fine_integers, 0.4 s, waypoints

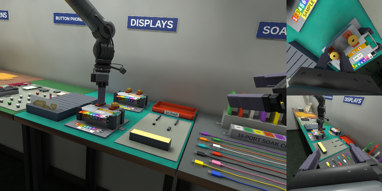R 173 -89 250, 69 68 -26, 72 -58 38, 94. L 408 401 81, 0 0 -100, -87 -50 0, 38. Base. Camera -270 28 316, 93 26 -25, 29 -95 10
17312,-8880,24965,-19327,-13034,-17500,9400,40846,40092,8092,-27185,15740,10,3766,0,0,0

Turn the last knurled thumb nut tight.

17313,-8880,24967,-19328,-13033,-17501,9400,39521,39221,13857,-27177,15755,11,3766,2,-1,1
